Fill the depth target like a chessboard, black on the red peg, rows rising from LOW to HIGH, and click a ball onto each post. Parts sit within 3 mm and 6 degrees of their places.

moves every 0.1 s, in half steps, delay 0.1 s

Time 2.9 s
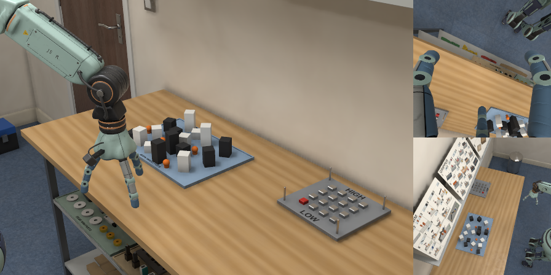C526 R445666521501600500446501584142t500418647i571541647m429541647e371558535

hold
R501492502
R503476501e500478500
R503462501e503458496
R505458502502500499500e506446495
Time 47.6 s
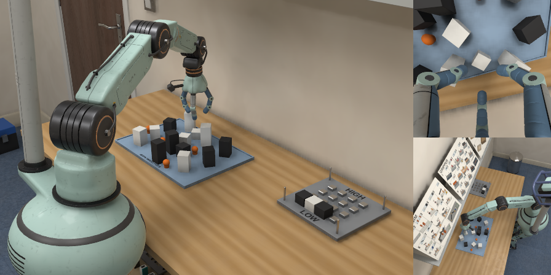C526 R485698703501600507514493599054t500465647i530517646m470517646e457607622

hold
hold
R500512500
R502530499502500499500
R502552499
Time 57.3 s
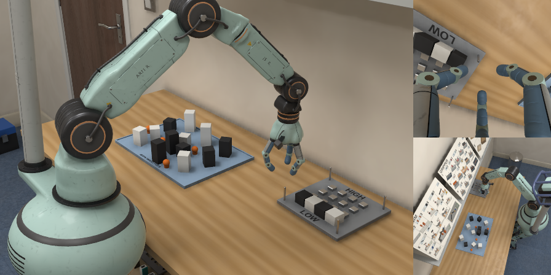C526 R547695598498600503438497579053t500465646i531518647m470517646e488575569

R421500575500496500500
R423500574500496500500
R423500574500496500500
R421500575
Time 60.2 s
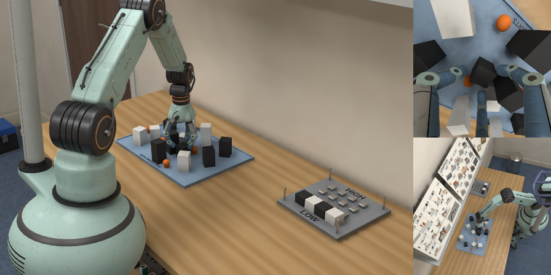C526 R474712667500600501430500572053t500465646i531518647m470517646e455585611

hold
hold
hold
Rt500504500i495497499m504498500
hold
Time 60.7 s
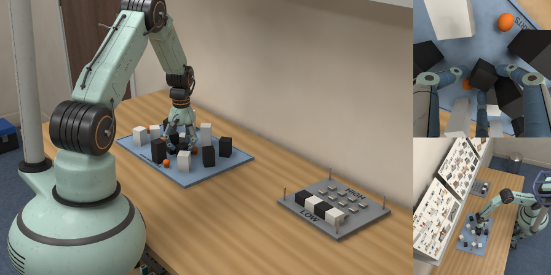C526 R474713667500600501430500572052t500466646i530517647m471517646e455586611

Rt500504500i495497500
Rt500504500i496498500m504498500
Rt500504500i496498500
Rt500499500i499500500m501500500
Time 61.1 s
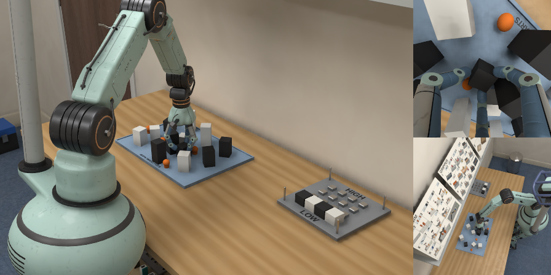C526 R474713667500600501430500572041t500472646i525514647m474514647e455586611

Rt500503499i494497498m506497498
Rt500509496i486492494m513493494
Rt500516494i479488490m521489490
Ri479489489m521489490
R500488500i479490490m520490491
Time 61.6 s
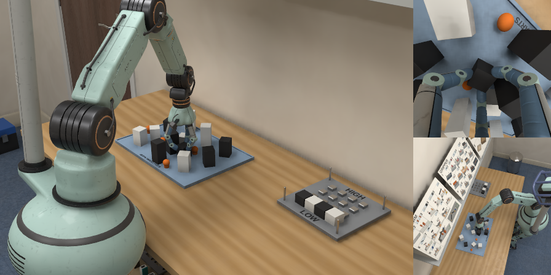C526 R474713667500600501430500572036t500476645i524512646m476512645e455586611

R500468500
R509446491500504500500
R523428480500512500500
R542428464500522500500
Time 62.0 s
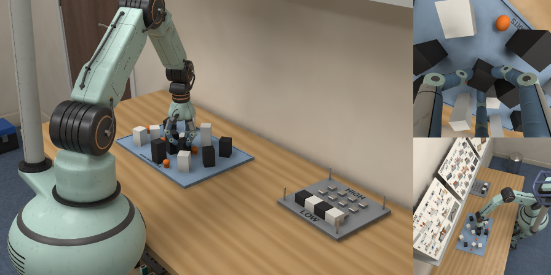C526 R476705665501600501432500573036t500476645i523512646m476512645e455578606

R564442448498530501500
R577462435498536501500
R583478432500536500500
R583488430500536500500
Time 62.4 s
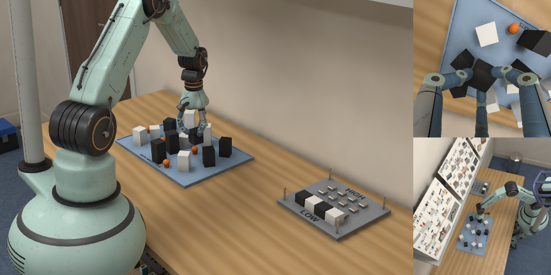C526 R490693653500600501451499587036t500476645i523512646m476512645e461571595

R583496430498536501500
R583500430498538501500
R585502429499536498500
R583502430499536498500
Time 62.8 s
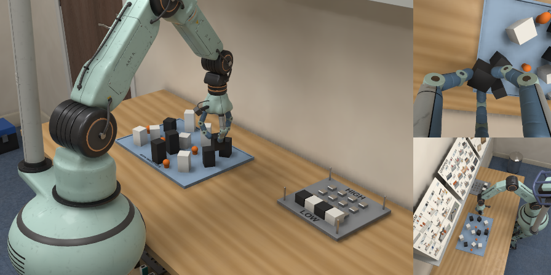C526 R509693638500600501477499597036t500476645i523512646m476512645e470570587

R583502430500538500500i479491490m521491491
R585502429500536500500
R583502430497536499500
R583502430497536499500
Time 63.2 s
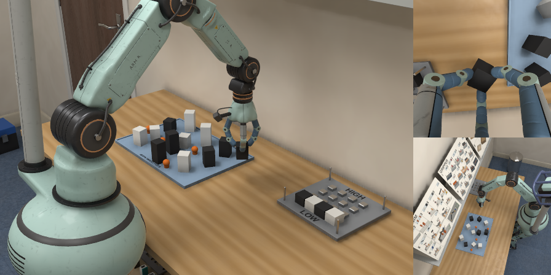C526 R528693622500600501505499600036t500476645i523512646m476512645e479572580

R585502429500536500500
R585502429500536500500
R585502429499536498500
R583502430499536498500
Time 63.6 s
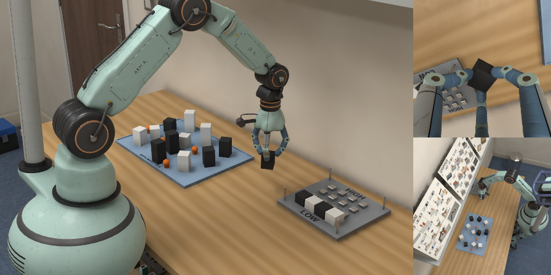C526 R546694606499600501532499595036t500476645i523512646m476512645e488577572

R583502430498538501500
R583502430498536501500
R585502429499536498500
R585504429499536498500i478492490m521492491
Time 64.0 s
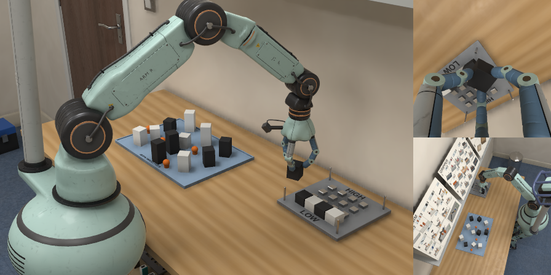C526 R565694591499600501557500582036t500476645i523512646m476512645e498585565

R585508429499536498500
R581512433499534498500
R577516435500532500500
R563516447500522500500
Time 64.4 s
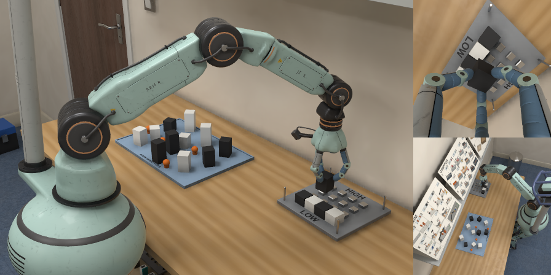C526 R583696575499600501577500564036t500476645i523513646m476513646e508598557

R543512465499510498500
R524506481
hold
hold
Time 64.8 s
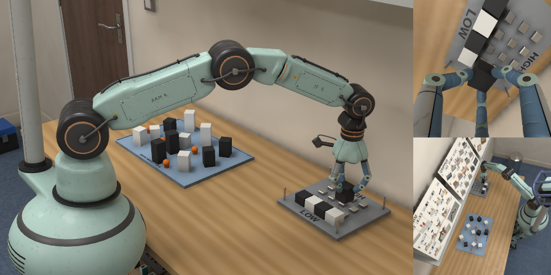C526 R591698568499600501582500558035t500476645i523513646m476513646e511606554

hold
R501516502501498497500
R503534501m522492490
R502546499
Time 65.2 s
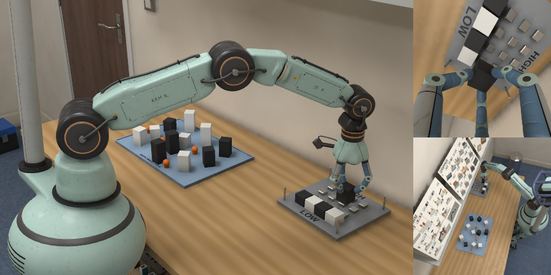C526 R591701568500600501581499559035t500476645i523513646m476513646e512607555

R500548500499500498500
R500538500
R500524500
R500518500
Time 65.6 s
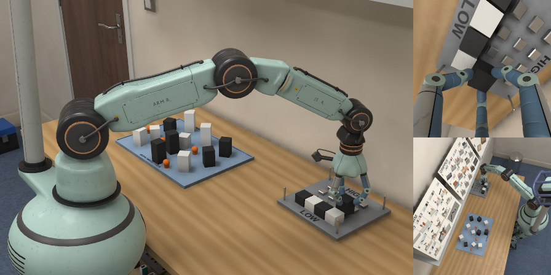C526 R592709568501600500581499559035t500476645i523513646m476513645e513611555

R500516500
hold
R500502500
hold
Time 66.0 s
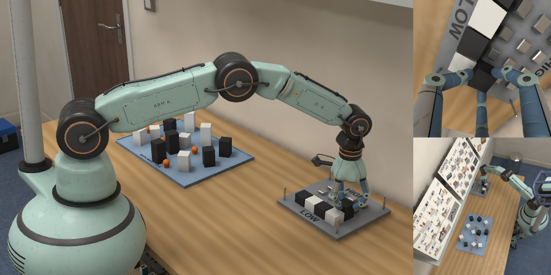C526 R592712568501600501581499559035t500476645i523513646m476513645e513612555

hold
Rt500505498i488496496m512496496
Rt500499500i499500500m501500500
Rt500498500i502501500m498501500
Rt500496500i503502500m497502500
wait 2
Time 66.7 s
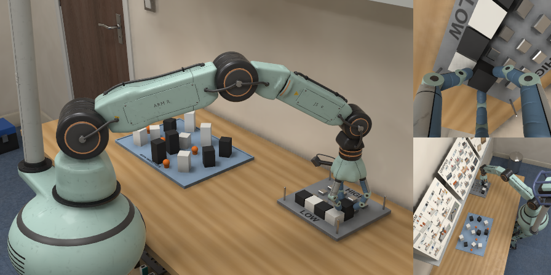C526 R592712568501600501581499559042t500473645i526514646m473514646e513612555

Rt500498500i501501500
Rt500497501i501501500
R500490500t500495501i503502500m498502500
R500470500t500495501
R491446509m498502501
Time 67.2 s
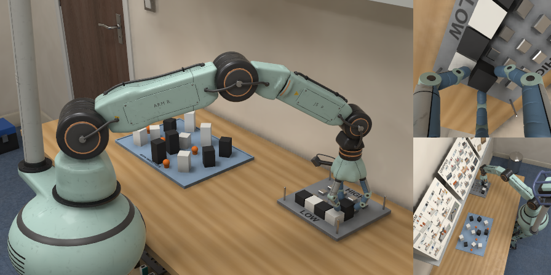C526 R592710568501600501581499559049t500468646i529516646m471516646e513610555

R476426523500502500500
R456426542501506502500
R436444556501508502500
R426464568498508501500
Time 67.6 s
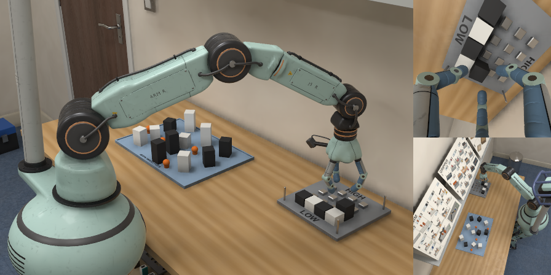C526 R585696575501600501583498556053t500466646i530517646m470518647e505594559

R420480573498508501500
R419492576501508502500
R421498575501508502500
R420502573499506503500
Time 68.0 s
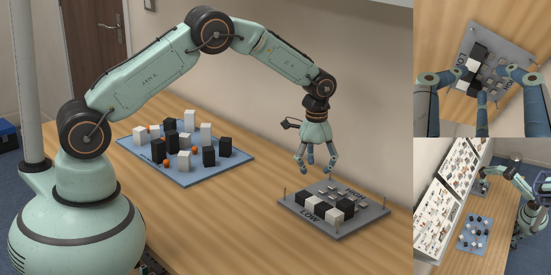C526 R567692591502600501586498551053t500466646i530517646m470518647e495583567

R420504573499506503500
R421504575501508502500
R421504575501508502500
R420504573501508502500
